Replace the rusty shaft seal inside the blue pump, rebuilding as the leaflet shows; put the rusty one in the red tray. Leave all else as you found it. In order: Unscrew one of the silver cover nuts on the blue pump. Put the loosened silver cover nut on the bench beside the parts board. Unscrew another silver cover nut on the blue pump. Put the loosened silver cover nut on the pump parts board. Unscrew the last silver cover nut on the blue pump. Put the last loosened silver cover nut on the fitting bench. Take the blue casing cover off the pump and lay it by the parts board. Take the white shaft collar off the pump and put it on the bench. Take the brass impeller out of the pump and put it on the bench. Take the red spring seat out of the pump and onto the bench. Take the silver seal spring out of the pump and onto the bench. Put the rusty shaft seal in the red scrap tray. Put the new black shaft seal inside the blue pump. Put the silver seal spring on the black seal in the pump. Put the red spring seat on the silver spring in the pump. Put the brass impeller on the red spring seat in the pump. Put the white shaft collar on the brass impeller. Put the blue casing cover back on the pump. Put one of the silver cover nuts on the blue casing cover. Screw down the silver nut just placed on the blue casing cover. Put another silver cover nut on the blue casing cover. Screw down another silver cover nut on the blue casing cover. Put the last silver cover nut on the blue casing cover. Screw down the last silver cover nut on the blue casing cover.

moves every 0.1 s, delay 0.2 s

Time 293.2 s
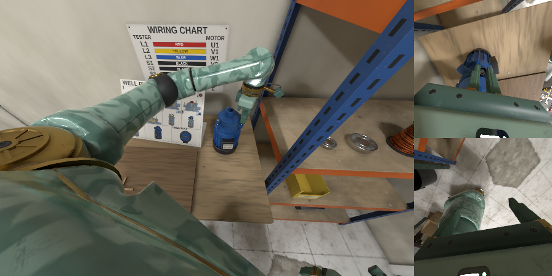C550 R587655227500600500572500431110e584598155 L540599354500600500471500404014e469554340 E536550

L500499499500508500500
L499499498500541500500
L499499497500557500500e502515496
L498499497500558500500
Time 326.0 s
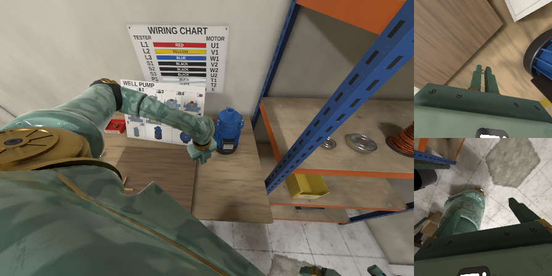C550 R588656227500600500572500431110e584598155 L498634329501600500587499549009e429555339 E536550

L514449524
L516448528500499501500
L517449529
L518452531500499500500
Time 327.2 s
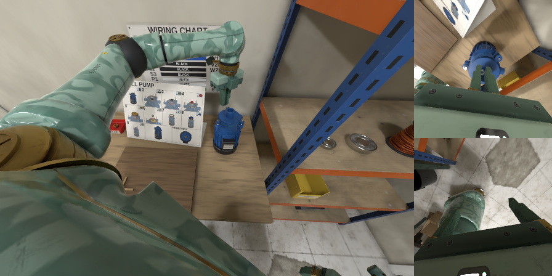C550 R587656227500600500572500431110e584598155 L523589373499600498586501551009e458536344 E536550

L501503504
hold
hold
hold
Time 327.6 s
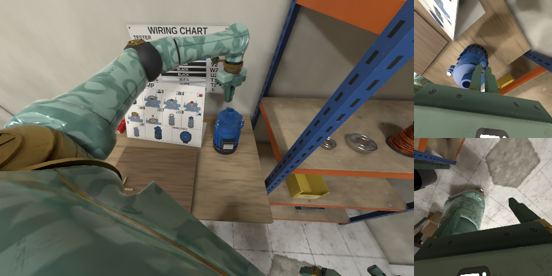C550 R588656227500600500572500431110e584598155 L526590377500600500586500552009e461538343 E536550

hold
L501505500
L502510500
L502515499
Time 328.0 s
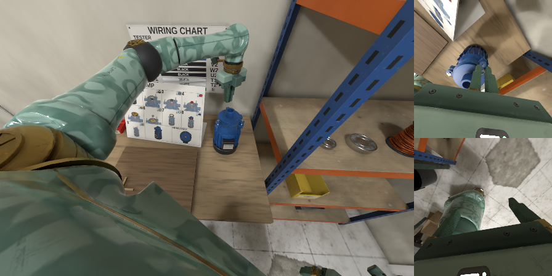C550 R588656227500600500572500431110e584598155 L526592377500600500586500552009e461538343 E536550

L501518499
L500515500
L500508500
hold
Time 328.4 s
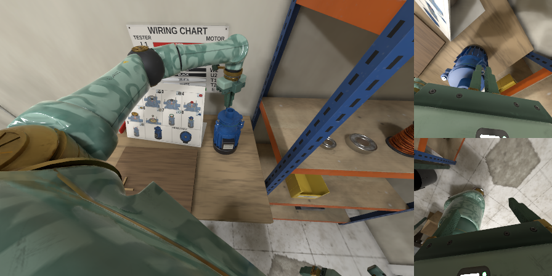C550 R588656227500600500572500431110e584598155 L526598377500600500586500552009e462542343 E536550

L500502500
hold
hold
L501502500500525500500
L502502500500550500500
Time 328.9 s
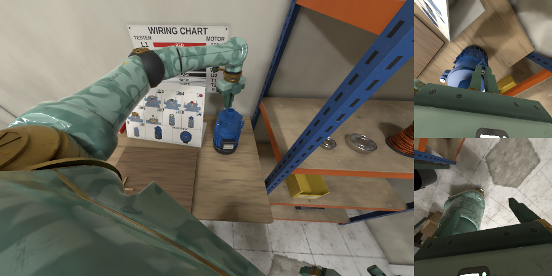C550 R588656227500600500572500431110e584598155 L526599377500600500588500548009e462542343 E536550

L502502500500559500500
L502502500500558500500
L502502499500547500500
L501501499500533500500
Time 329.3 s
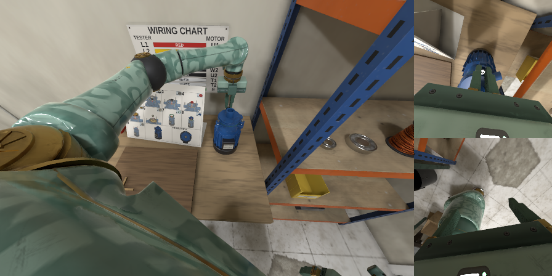C550 R588656227500600500572500431110e584598155 L527599377500600500595500468009e463545343 E536550

L501500499500518500500
L500498500500507500500
hold
hold
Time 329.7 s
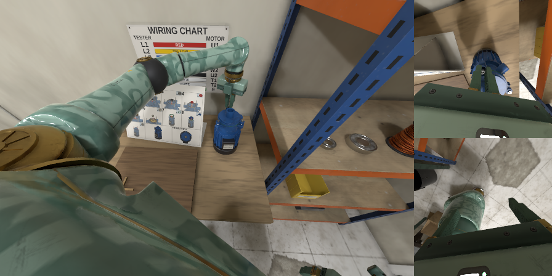C550 R588656227500600500572500431110e584598155 L527598377500600500585500447009e464547343 E536550

hold
L500499500
L500500500500496500514
L499501500500475500505
L498501500500453500500
L498500500500443500500
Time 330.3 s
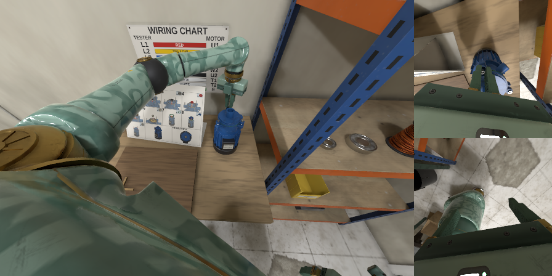C550 R588656227500600500572500431110e584598155 L527599377500600500592500461023e463546343 E536550

L498499500500443500500
L498499499500453500500
L499499499500471500486
L500500499500507500500
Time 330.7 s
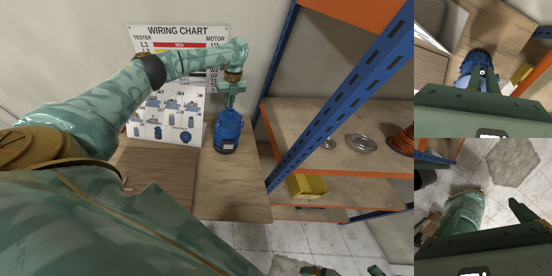C550 R588656227500600500572500431110e584598155 L526599377500600500595500531014e462543343 E536550

L502500500500541500500
L502500500500557500500
L502499499500558500500
L502499499500548500500
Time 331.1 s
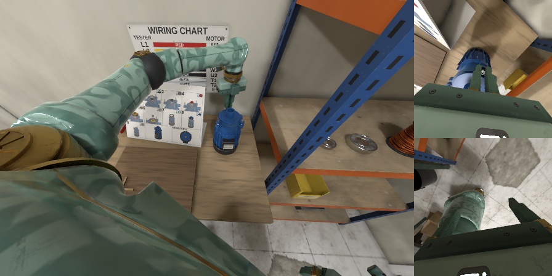C550 R588656227500600500572500431110e584598155 L527599377500600500600500497009e463545343 E536550

L501499499500529500514
L500499499500492500505
L498500500500459500500
L497500500500443500500
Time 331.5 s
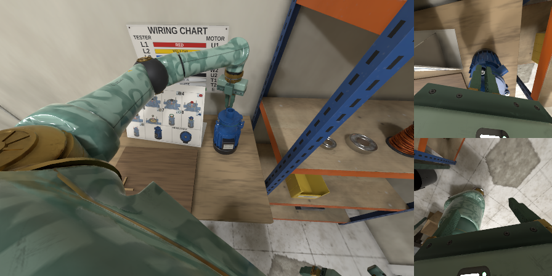C550 R588656227500600500572500431110e584598155 L527599377500600500589500455023e464546343 E536550

L497500500500443500500
L498499499500453499500
L499499500500471499486
L500500500500507500500
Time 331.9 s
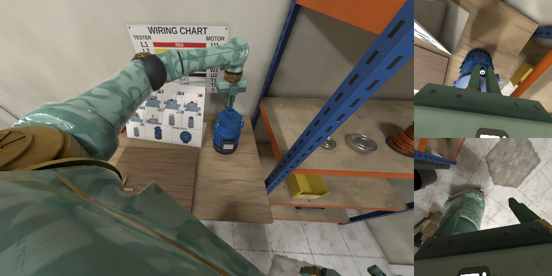C550 R588656227500600500572500431110e584598155 L526599377500600500593500538014e462543343 E536550

L501500500500541500500
L502500500500557500500
L502500500500558500500
L502500499500547500500
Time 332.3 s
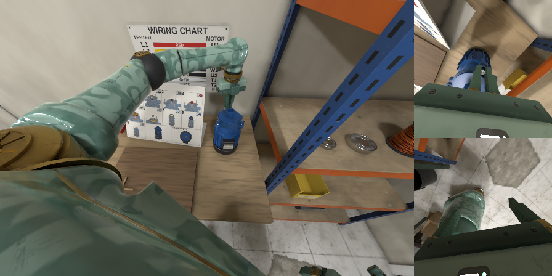C550 R588656227500600500572500431110e584598155 L527599377500600500600500508009e463545343 E536550

L501500499500529500514
L500500500500493500505
L499500500500459500500
L497499500500443500500
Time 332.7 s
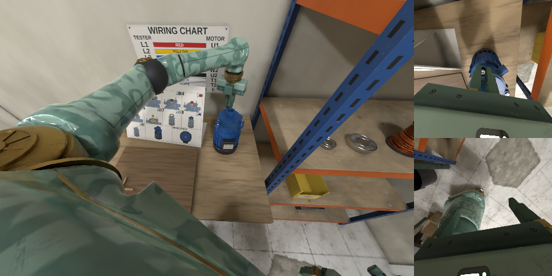C550 R588656227500600500572500431110e584598155 L527599377500600500589500454022e464547343 E536550

L497499500500442500500
L498499500500453500500
L499500499500471500486
L500499500500507500500
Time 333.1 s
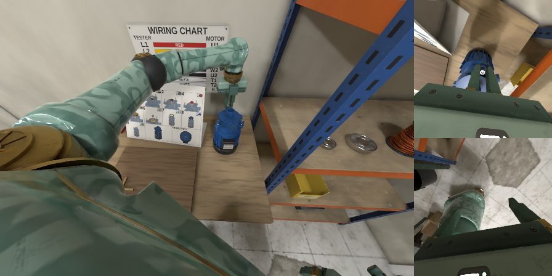C550 R588656227500600500572500431110e584598155 L526599377500600500593500538014e463543343 E536550

L501499500500541500500
L502499500500558499500
L502499499500558499500
L502499499500546500500
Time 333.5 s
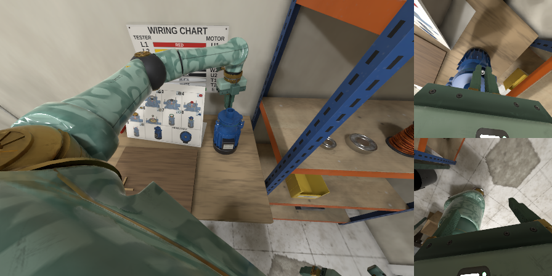C550 R587656227500600500572500431110e584598155 L526599377500600500600500508009e463545343 E536550

L501499499500529500514
L500499499500493500505
L498500500500459500500
L497500500500443500500
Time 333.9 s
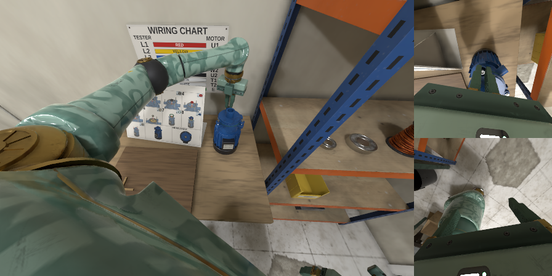C550 R588656227500600500572500431110e584598155 L527599377500600500589500454023e463547343 E536550

L497500500500442500500
L498499500500453500500
L499499499500471500486
L500499500500507500500
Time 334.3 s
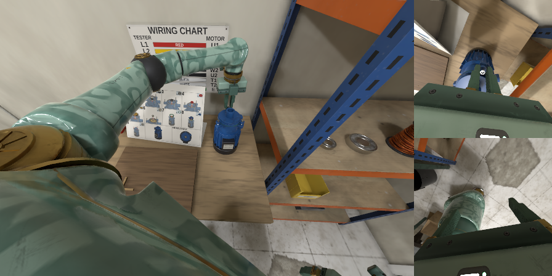C550 R588656227500600500572500431110e584598155 L526599377500600500593500538014e462544343 E536550

L501499500500541500500
L502499500500557500500
L502499499500558500500
L502499499500547500500
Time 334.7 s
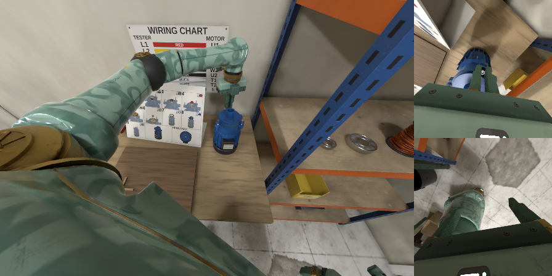C550 R587656227500600500572500431110e584598155 L527599377500600500600500508009e463546343 E536550

L501499499500529500515
L500499499500493500505
L498499500500459500500
L497500500500443500500
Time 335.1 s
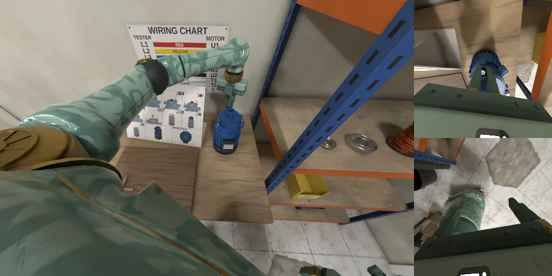C550 R588656227500600500572500431110e584598155 L527599377500600500592500461016e464547343 E536550

L497500500500442500500
L498499500500453500500
L499499499500471500486
L501499499500507499500
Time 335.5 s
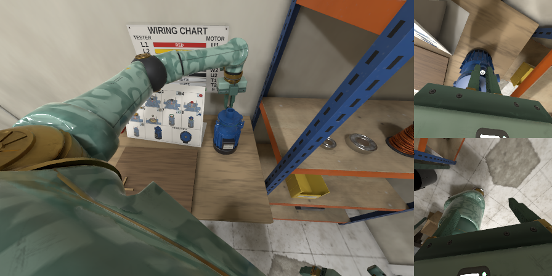C550 R588656227500600500572500431110e584598155 L526599377500600500595500531014e463544343 E536550

L502499500500541499500e501503500
L502499499500558500500
L502499499500558500500
L502499499500547500500
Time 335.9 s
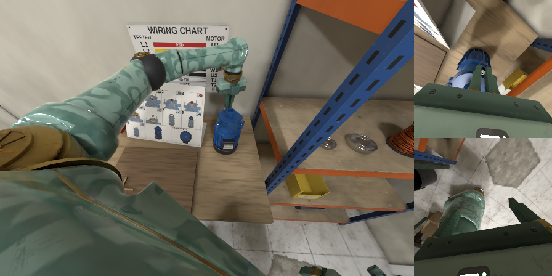C550 R587656227500600500572500431110e584598155 L527599377500600500600500496009e463545343 E536550

L501499499500529500515
L500499499500493500505
L498500500500459500500
L497500500500443500500
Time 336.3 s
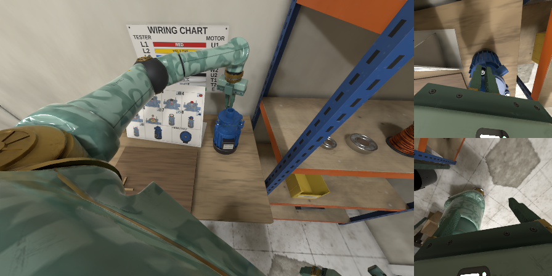C550 R587656227500600500572500431110e584598155 L527599377500600500589500455024e464546343 E536550

L497499500500442500500
L498499499500453500500
L499499499500470499486
L500500500500507499500
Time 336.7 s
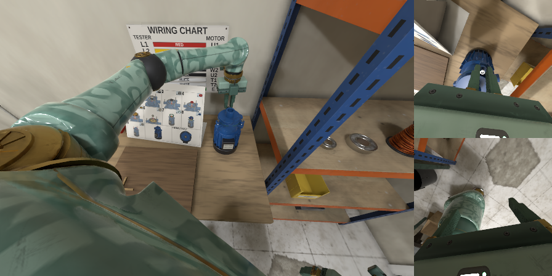C550 R588656227500600500572500431110e584598155 L526599377500600500595500531014e462543343 E536550

L501500500500541500500
L502500500500558500500
L502500500500558500500
L502500499500547500500
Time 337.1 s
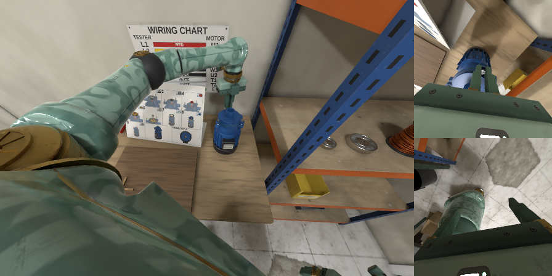C550 R587656227500600500572500431110e584598155 L527599377500600500600500497009e463545343 E536550

L501500499500533500500
L501500499500517500500
L500500500500506500500
hold
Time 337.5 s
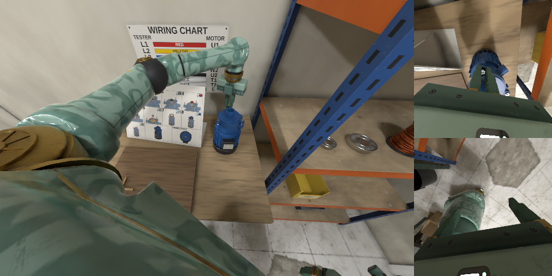C550 R587656227500600500572500431110e584598155 L527599377500600500586500449009e464547343 E536550

hold
L499500500500475500514
L498500501500450500505
L497499501500441500500
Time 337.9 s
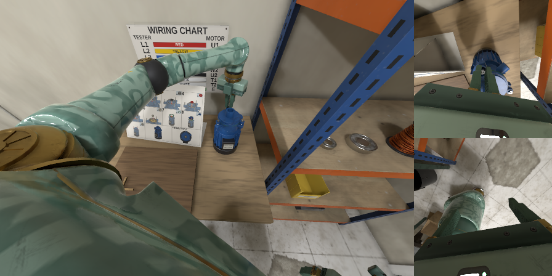C550 R587656227500600500572500431110e584598155 L527599377500600500591500459023e463547343 E536550

L497499500500443500500
L498499499500453500500
L499500499500471500486
L500500499500507500500
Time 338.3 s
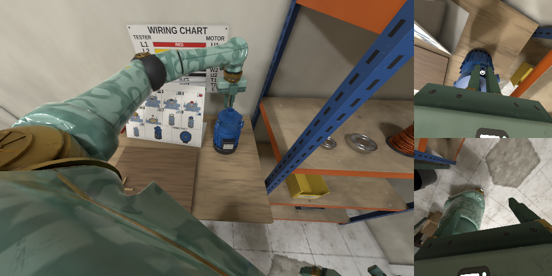C550 R587656227500600500572500431110e584598155 L526599377500600500595500531014e462543343 E536550

L502500500500541500500
L502500499500558500500
L502500499500558499500
L502500499500548500500
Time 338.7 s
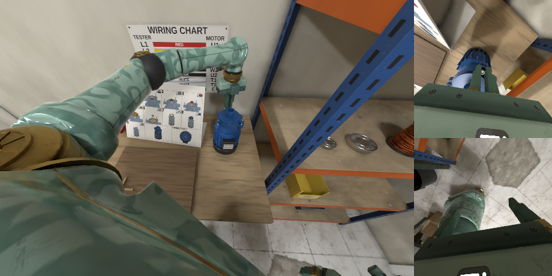C550 R587656227500600500572500431110e584598155 L527599377500600500600500509009e463545343 E536550

L501500499500530500514
L499500499500493500505
L498500500500459500500
L498499500500443500500
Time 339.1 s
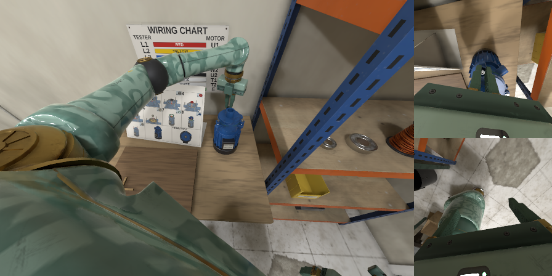C550 R587656227500600500572500431110e584598155 L527599377500600500589500455023e463547343 E536550

L497499500500443500500
L498499499500453500500
L499499499500471500486
L500499500500507500500
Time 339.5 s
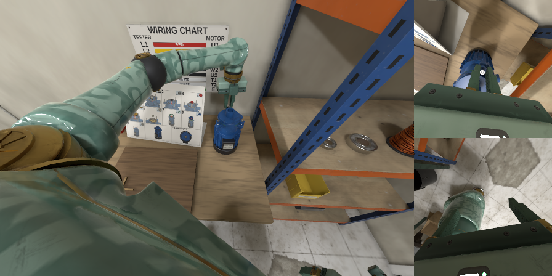C550 R587656227500600500572500431110e584598155 L526599377500600500595500531014e462543343 E536550

L501499500500541499500
L502499500500557499500
L502499500500558500500
L502499499500547500500
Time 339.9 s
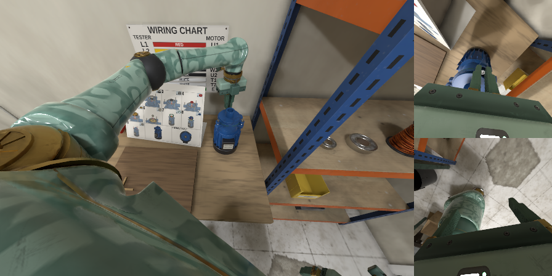C550 R587656227500600500572500431110e584598155 L526599377500600500600500508009e462545343 E536550

L501499499500529500515
L500499500500493500505
L498500500500459500500
L497500500500443500500
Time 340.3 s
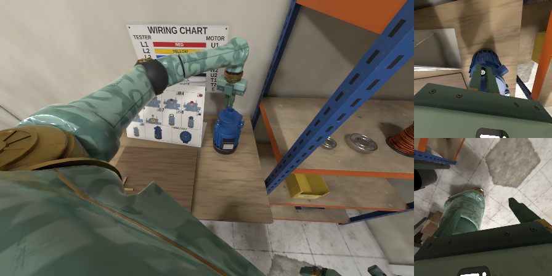C550 R587656227500600500572500431110e584598155 L527599377500600500592500461024e464547343 E536550

L497500500500442500500
L498499500500453500500
L499499499500471500486
L501499500500507500500
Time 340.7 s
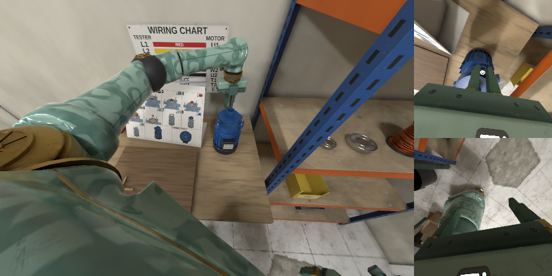C550 R587656227500600500572500431110e584598155 L526599377500600500593500538014e462544343 E536550

L502499500500541500500
L502499499500557500500
L502499499500558499500
L502499499500547499500
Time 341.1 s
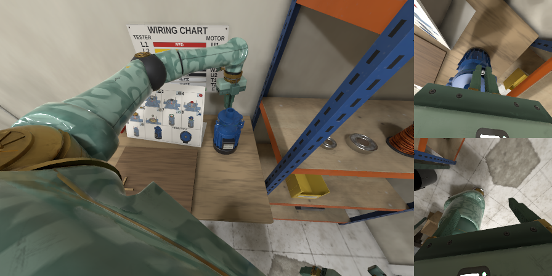C550 R587656227500600500572500431110e584598155 L526599377500600500600500508009e463546343 E536550

L501499499500529500514
L500499499500493500505
L498499500500459500500
L497499500500443500500e496487502
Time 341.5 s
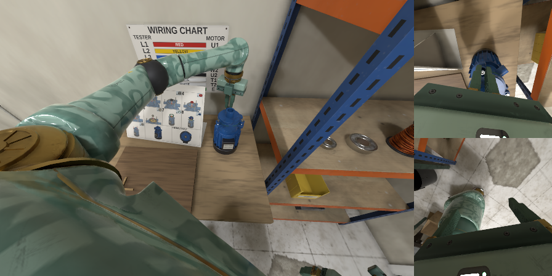C550 R587656227500600500572500431110e584598155 L527599377500600500592500461014e463547343 E536550

L497500500500442500500
L498500499500453500500
L499499499500471500486
L500499500500507500500
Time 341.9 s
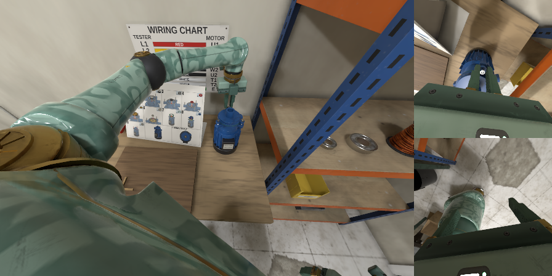C550 R587655227500600500572500431110e584598155 L526599377500600500595500531014e462543343 E536550

L501499500500541500500
L502499500500557500500
L502499500500558500500
L502499499500547500500
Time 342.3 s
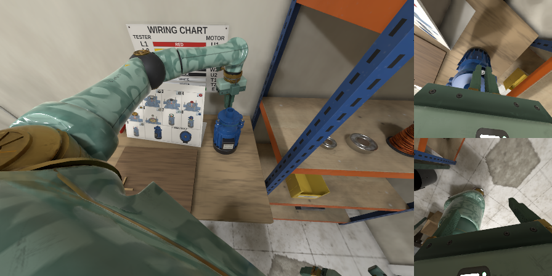C550 R587655227500600500572500431110e584598155 L527599377500600500600500497009e463545343 E536550

L501499499500529500515
L500499500500493500505
L498499500500459500500
L497500500500443500500
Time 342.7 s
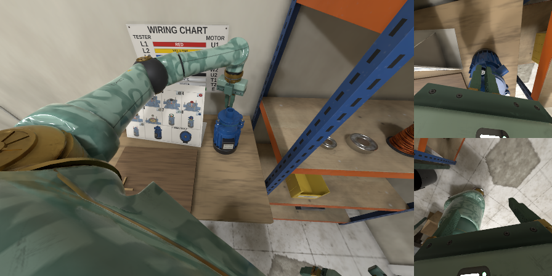C550 R587655227500600500572500431110e584598155 L527599377500600500592500461014e463546343 E536550

L497500500500442500500
L498499499500453500500
L499499499500471500486
L500500500500507500500
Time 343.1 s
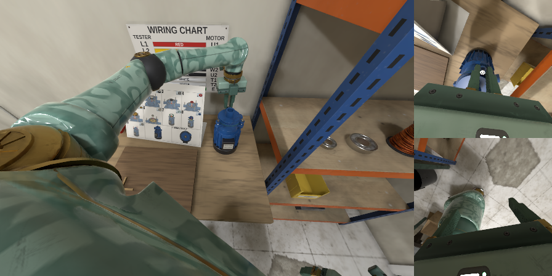C550 R587655227500600500572500431110e584598155 L526599377500600500595500531014e462543343 E536550

L501500500500541500500
L502500500500557500500
L502500500500558499500
L502500499500547499500
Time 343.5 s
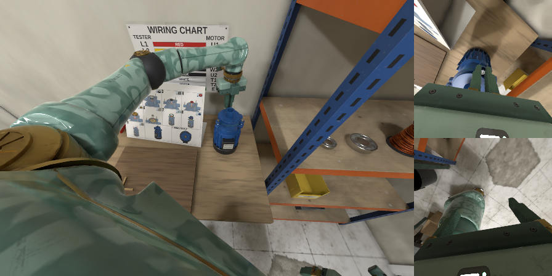C550 R587655227500600500572500431110e584598155 L527599377500600500600500497009e463545343 E536550

L501500499500529500515
L500500500500493500505
L498500500500459500500
L497499500500443500500
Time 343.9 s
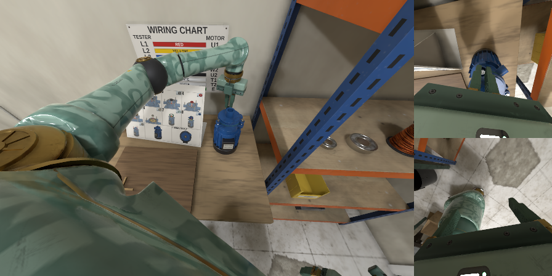C550 R587655227500600500572500431110e584598155 L527599377500600500589500455024e463547343 E536550

L497499500500442500500
L498499499500454500500
L499499499500471500486
L500500500500507500500
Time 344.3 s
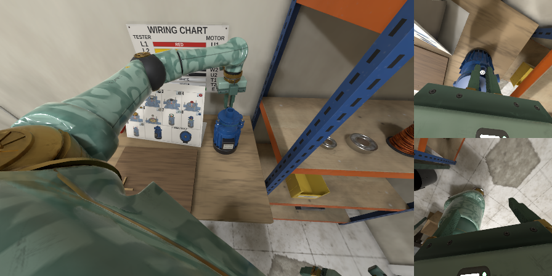C550 R587655227500600500572500431110e584598155 L526599377500600500595500531014e462543343 E536550

L501500500500541500500
L502500500500557500500
L502499500500558500500
L502499500500547500500
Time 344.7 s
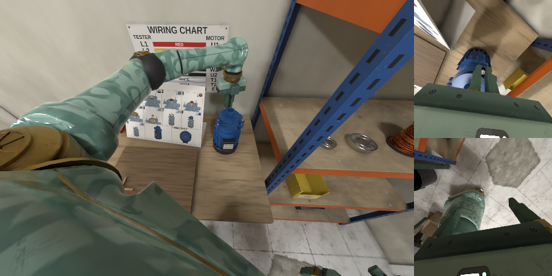C550 R587655227500600500572500431110e584598155 L526599377500600500600500508009e463545343 E536550

L501499499500533500500
L501499500500518500500
hold
L500499500
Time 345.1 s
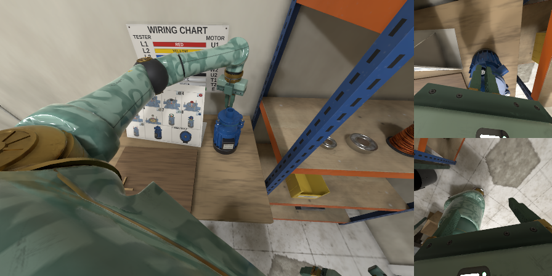C550 R587655227500600500572500431110e584598155 L527599377500600500585500447009e464547343 E536550

hold
L500499500500495499514
L499499500500475499505
L498500500500453500500
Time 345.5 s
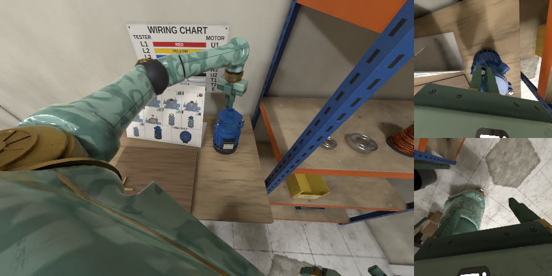C550 R587655227500600500572500431110e584598155 L527599377500600500585500447009e463547343 E536550

L497500500500442501500
L498500500500443500500
L498499499500454500500
L498499499500471500486
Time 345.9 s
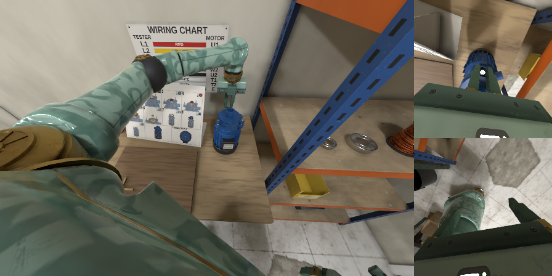C550 R587655227500600500572500431110e584598155 L526599377500600500599500513014e462544343 E536550

L500499500500507500500
L501500500500541500500
L502500500500557500500
L502500500500558500500
